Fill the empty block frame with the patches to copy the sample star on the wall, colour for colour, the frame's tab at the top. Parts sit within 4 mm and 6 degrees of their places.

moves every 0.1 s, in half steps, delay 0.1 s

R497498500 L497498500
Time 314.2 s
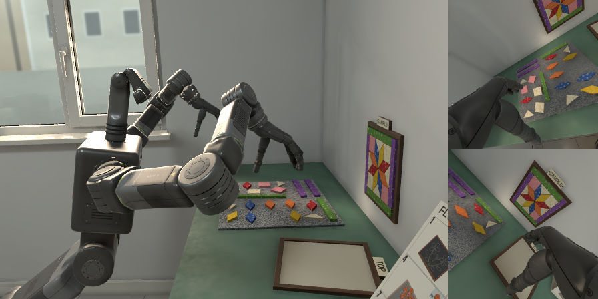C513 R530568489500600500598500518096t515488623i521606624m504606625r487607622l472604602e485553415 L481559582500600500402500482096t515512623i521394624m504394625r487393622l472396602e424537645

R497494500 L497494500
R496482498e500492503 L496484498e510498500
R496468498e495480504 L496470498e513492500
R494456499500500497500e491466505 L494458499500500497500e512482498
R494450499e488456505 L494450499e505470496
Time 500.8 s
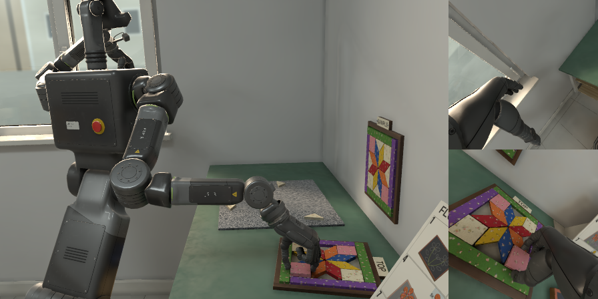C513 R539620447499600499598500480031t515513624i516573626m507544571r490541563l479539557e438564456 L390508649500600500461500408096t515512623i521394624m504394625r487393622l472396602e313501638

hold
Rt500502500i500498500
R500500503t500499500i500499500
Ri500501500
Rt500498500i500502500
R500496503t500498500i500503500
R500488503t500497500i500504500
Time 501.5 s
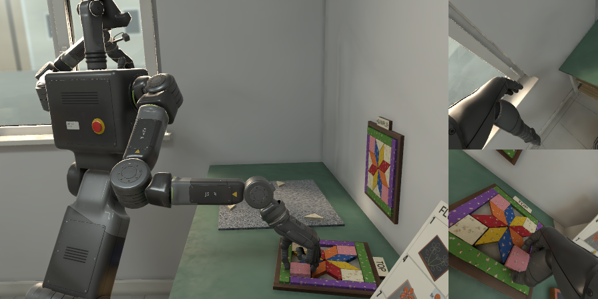C513 R539620447499600499598500480033t515511624i515574626m507544571r490541563l479539557e438565456 L390508649500600500461500408096t515512623i521394624m504394625r487393622l472396602e313501638

R501468504t500496500i500510500m500500501r500500501l500500501
R504448515t500498500i500508500m500500502r500500502l500500502e501500502
R515430547497500500500t500501500m500500503e513516510
R524426586496502501500t500503500i500501499r500500502e529522513
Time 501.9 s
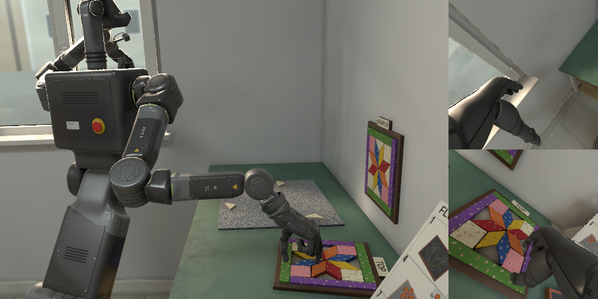C513 R539614448499600499598500480041t515508624i515583626m507544572r490541564l478539558e438564455 L390508649500600500461500408096t515512623i521394624m504394625r487393622l472396602e313501638

R530436615493502501500r500499501
R530454628491504502500r500499501
R529470634493506504500
R529478636494508502500
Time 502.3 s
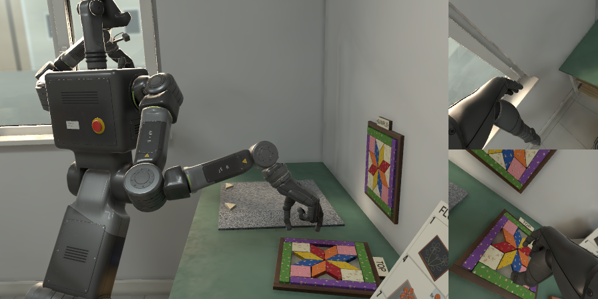C513 R544603470499600494597500478038t515510624i515584625m507544574r490540566l478539559e445568458 L390508649500600500461500408096t515512623i521394624m504394625r487393622l472396602e313501638

R525484637494508502500
R522488640493510501500
R519492640493510504500e600528553
R516494642493510504500e605522562
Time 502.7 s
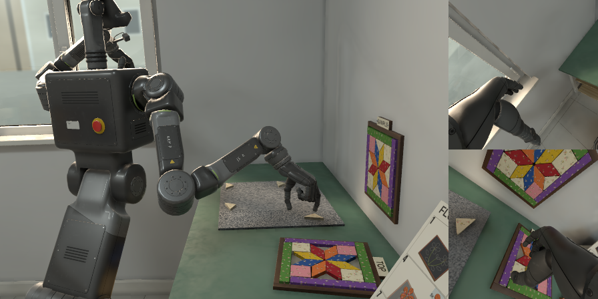C513 R549600496497599490596500471038t515510624i515584625m507544574r490540566l478539559e462575465 L390508649500600500461500408096t515512623i521394624m504394625r487393622l472396602e313501638

R513498642493508504500e604518570
R512500640494508502500e598516582
R509504640494506502500
R507504641494506502500
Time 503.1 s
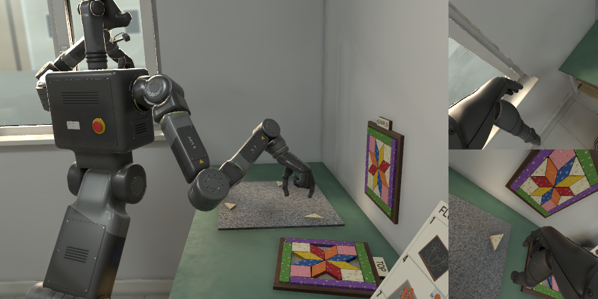C513 R552600523495599486594500466038t515510624i515584625m507544574r490540566l478539559e482579479 L390508649500600500461500408096t515512623i521394624m504394625r487393622l472396602e313501638

R505508641493504504500
R505510638494502502500e541522635
R502512638494498502500e506536655
R499512641495494504500e495528654
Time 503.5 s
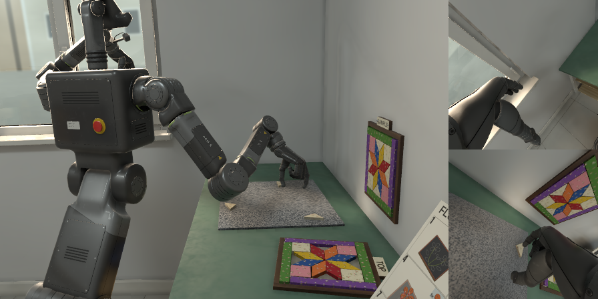C513 R553602553493598480593500463038t515510624i515584625m507544574r490540566l478539559e495584509 L390508649500600500461500408096t515512623i521394624m504394625r487393622l472396602e313501638

R499514643494490502500
R500516639494488502500
R499520638494484502500
R498522636496480501500
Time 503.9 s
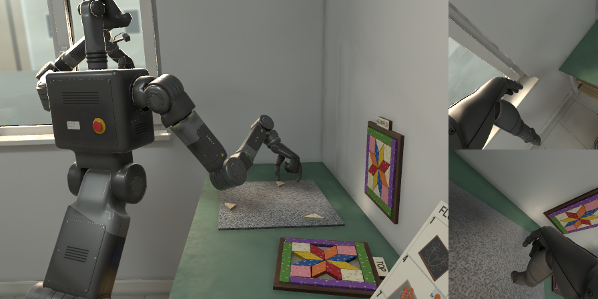C513 R553605577492597476595500469038t515510624i515584625m507544574r490540566l478539559e496584528 L390509649500600500461500408096t515512623i521394624m504394625r487393622l472396602e313501638

R498526636494476499500
R498528633494472499500
R497530613496472501500
R497530588498476501500
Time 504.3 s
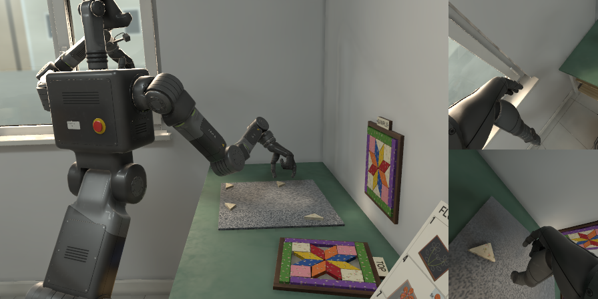C513 R553611605496595469599500487038t515510624i515584625m507544574r490540566l478539559e495577553 L390509650500600500461500408096t515512623i521394624m504394625r487393622l472396602e313501638

R498528561500482500500
R499524540502486499500
R499520521502490499500
R499516508
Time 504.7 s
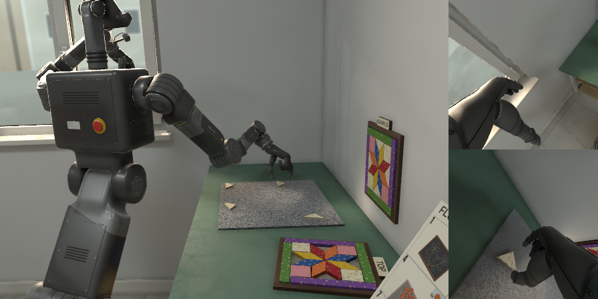C513 R553616615500595468600499497038t515510624i515584625m507544574r490540566l478539559e494574559 L390509649500600500461500408096t515512623i521394624m504394625r487393622l472396602e313501638

R500508503
hold
hold
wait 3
R499500496
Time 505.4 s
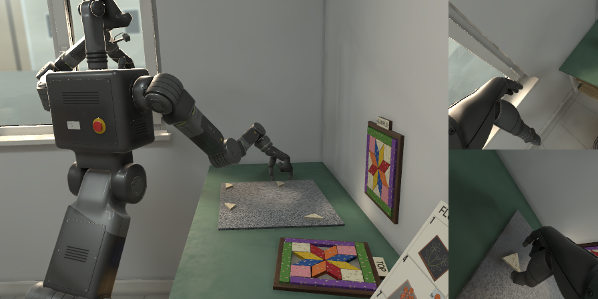C513 R553617615500595468600499498038t515510624i515584625m507544574r490540566l478539559e493574560 L390509649500600500461500408096t515512623i521394624m504394625r487393622l472396602e313501638

R498498494
hold
hold
hold
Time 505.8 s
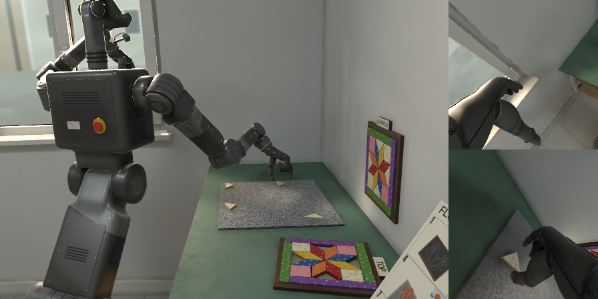C513 R553617615500595469600499498038t515510624i515584625m507544574r490540566l478539559e493575559 L390509649500600500461500408096t515512623i521394624m504394625r487393622l472396602e313501638

R500508497501500502500t500501500i500497500
R502518496t500504500i500494500
R500524497
R502520499t500504500i500495500
R499512498t500504500i500495500
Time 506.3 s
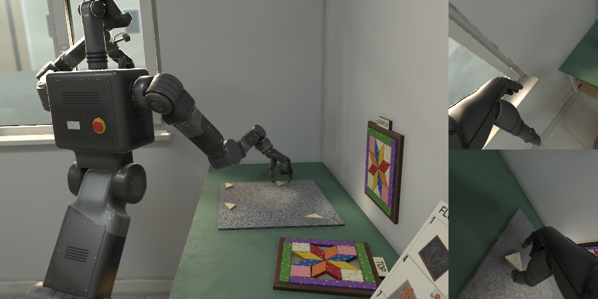C513 R553620615499595469600500498033t515513624i515579625m507544574r490540566l478539559e493575559 L390509649500600500461500408096t515512623i521394624m504394625r487393622l472396602e313501638

hold
Rt500504500i500496500
Rt500504500i500496500
Rt500504500i500496500
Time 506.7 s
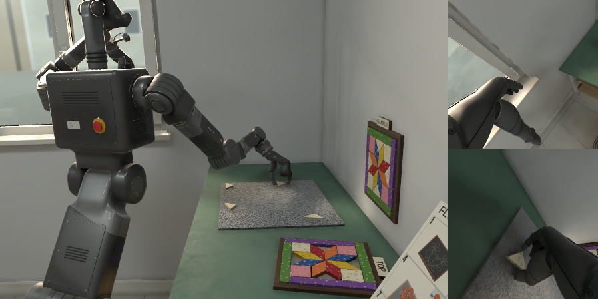C513 R553622615499595469600500498027t515517624i515574625m507544574r490540566l478539559e493575559 L390509649500600500461500408096t515512623i521394624m504394625r487393622l472396602e313501638

Rt500504500i500496500
Rt500504500i500496500
Rt500505500i500496500
Rt500501500i500501500
